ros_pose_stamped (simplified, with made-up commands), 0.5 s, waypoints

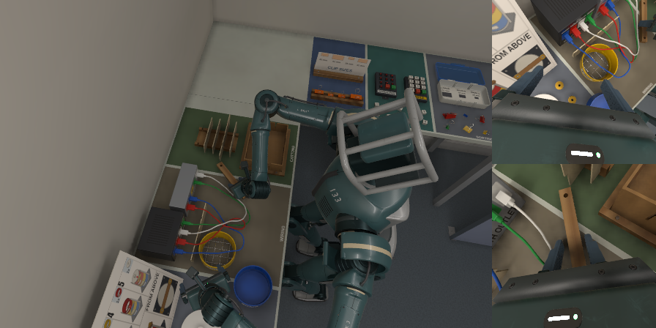R 434 -90 23, 45 -45 -77, -71 -70 0, 40. L 475 315 171, 35 -47 -81, -81 -59 -1, 110. Base. Camera 354 507 1221, 4 -50 -87, -99 -15 4
right_pose: {position: {x: 0.4339, y: -0.0904, z: 0.0234}, orientation: {x: 0.870, y: -0.362, z: 0.310, w: 0.129}}
right_gripper: {position: 0.0405}
left_pose: {position: {x: 0.4749, y: 0.3150, z: 0.1707}, orientation: {x: 0.849, y: -0.431, z: 0.275, w: 0.135}}
left_gripper: {position: 0.1100}
base: {forward: 0.0000, left: 0.0000, turn_left: 0.000}

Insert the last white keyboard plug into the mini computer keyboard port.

right_pose: {position: {x: 0.4385, y: -0.0938, z: 0.0154}, orientation: {x: 0.870, y: -0.360, z: 0.310, w: 0.128}}
right_gripper: {position: 0.0005}
left_pose: {position: {x: 0.4737, y: 0.3156, z: 0.1704}, orientation: {x: 0.848, y: -0.433, z: 0.273, w: 0.134}}
base: {forward: 0.0005, left: 0.0004, turn_left: 0.000}
